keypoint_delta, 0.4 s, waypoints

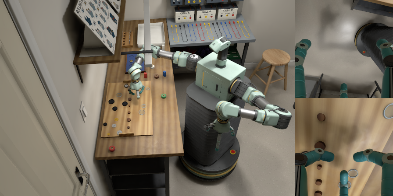R -165 1396 1431, 0 100 1, 95 0 -31, 43, tips 0 -30 133, 25 14 132, -26 15 133. L 331 1238 898, 0 100 0, -66 0 75, 142, tips 0 82 147, 71 -41 147, -71 -41 147. Base. Camera 1451, -5 71 71, 100 6 0

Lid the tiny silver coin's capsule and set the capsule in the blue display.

R546513428503500489498499510t500500500i500500500m500500500 L500500500 B500500500
